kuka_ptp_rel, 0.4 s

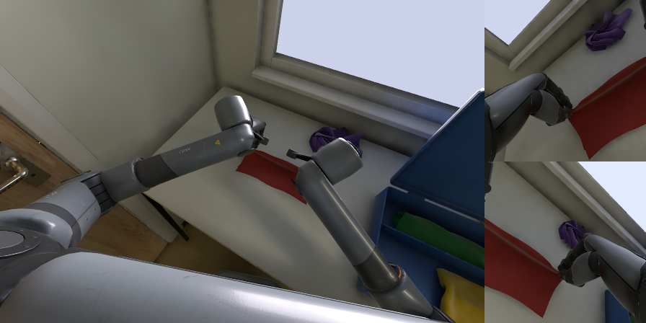R joints 5 24 -36 125 -8 -97 60, 472 -149 859, -5 3 -100, 94 -35 -6, 0, tips 16 38 124, 24 51 125, 6 51 125, -13 47 121. L joints 31 36 -50 112 25 -75 43, 546 50 860, -6 3 -100, -94 35 7, 0, tips 17 -39 123, 24 -51 124, 6 -49 124, -13 -48 121. Torso joints 653. Base. Head 10 56. Camera 120 12 1395, 55 10 -83, 17 -99 0

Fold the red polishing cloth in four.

R: PTP_REL {A1 1.29, A2 -0.35, A3 2.00, A4 -3.93, A5 2.94, A6 2.03, A7 -1.09}
L: PTP_REL {A1 2.11, A2 -2.32, A3 -0.72, A4 -5.54, A5 1.47, A6 1.25, A7 -1.30}
